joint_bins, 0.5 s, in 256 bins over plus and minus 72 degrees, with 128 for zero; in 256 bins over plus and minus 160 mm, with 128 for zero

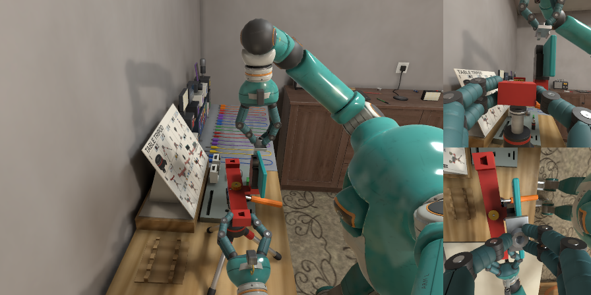R joints 146 44 -80 83 -50 104 70, 409 -4 428, -7 -1 -100, -99 -9 7, 10, tips 0 -13 144, 12 14 146, -12 14 146. L joints 97 84 -110 114 53 65 110, 442 127 277, 17 -93 34, -98 -18 -1, 35, tips 0 27 145, 12 -26 146, -12 -25 146. Torso joints 418. Base. Camera 453 655 747, 6 -88 -47, -100 -8 1

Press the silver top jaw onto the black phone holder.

127 129 125 131 129 124 129 1 128 127 129 128 128 128 128 128 128 128 128 128 128 128 128 128 42 128 128 128 128 128 128 128 128 128 128 128 128 128
